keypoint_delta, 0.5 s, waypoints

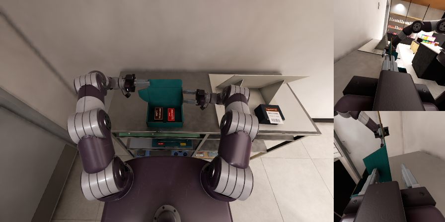R 112 637 525, -99 0 11, 11 1 99, 64. L -106 528 531, 100 0 2, 2 0 -100, 2. Base. Head 0 57. Camera 781, 0 84 54, 100 0 0

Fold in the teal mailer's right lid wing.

R459500523509501505488501427 L501500500500500506500500497 B500500500
